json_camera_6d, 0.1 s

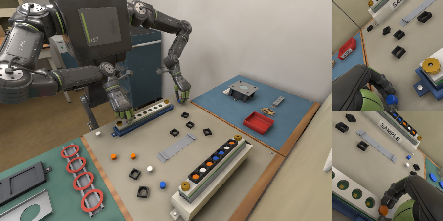R -177 36 712, -1 79 61, 64 47 -60, 19, tips 15 29 124, 24 62 125, 6 62 125, -10 42 56, -22 41 51. L 82 -62 902, -1 79 61, -65 -47 60, 14, tips 15 -31 125, 24 -60 126, 7 -60 126, -10 -40 66, -21 -39 60. Base. Camera 520, 1 -79 -61
{"right": {"position": [-0.177, 0.036, 0.712], "rotation": [0.765, -0.388, 0.514, 0.644, 0.471, -0.603], "gripper": 0.019, "thumb": [0.015, 0.029, 0.124], "index": [0.024, 0.062, 0.125], "middle": [0.006, 0.062, 0.125], "ring": [-0.010, 0.042, 0.056], "little": [-0.022, 0.041, 0.051]}, "left": {"position": [0.082, -0.062, 0.902], "rotation": [-0.760, 0.391, -0.520, -0.650, -0.465, 0.600], "gripper": 0.014, "thumb": [0.015, -0.031, 0.125], "index": [0.024, -0.060, 0.126], "middle": [0.007, -0.060, 0.126], "ring": [-0.010, -0.040, 0.066], "little": [-0.021, -0.039, 0.060]}, "base": [0.000, 0.000, 0.000]}

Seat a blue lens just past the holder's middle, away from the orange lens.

{"right": {"position": [-0.177, 0.036, 0.710], "rotation": [0.765, -0.388, 0.514, 0.644, 0.471, -0.603], "gripper": 0.024, "thumb": [0.015, 0.027, 0.124], "index": [0.024, 0.065, 0.125], "middle": [0.006, 0.066, 0.125], "ring": [-0.010, 0.042, 0.056], "little": [-0.021, 0.041, 0.051]}, "left": {"position": [0.080, -0.075, 0.889], "rotation": [-0.760, 0.392, -0.519, -0.650, -0.466, 0.600], "gripper": 0.000, "thumb": [0.016, -0.042, 0.121], "index": [0.023, -0.055, 0.124], "middle": [0.006, -0.055, 0.123], "ring": [-0.010, -0.040, 0.063], "little": [-0.020, -0.039, 0.057]}, "base": [0.000, 0.000, 0.000]}
